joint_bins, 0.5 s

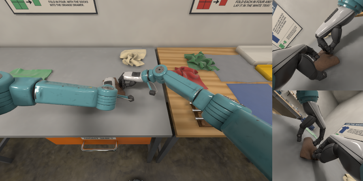R joints 68 9 -66 50 121 -42 -77, 601 75 852, 11 52 -85, 18 83 53, 0, tips 10 48 121, 20 38 121, 4 52 127. L joints 87 28 -106 109 18 -88 108, 558 122 859, 30 8 -95, -92 -23 -31, 55, tips 15 -12 124, 21 -82 125, 4 -82 125. Torso joints 264. Base. Head 0 49. Camera 163 0 1316, 66 0 -75, 0 -100 0

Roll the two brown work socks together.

128 128 128 128 128 128 128 0 128 128 128 128 128 128 128 128 128 124 128 130 120 135 137 124 146 128 128 128 128 128 128 128 128 128 128 128 128 128 128 128
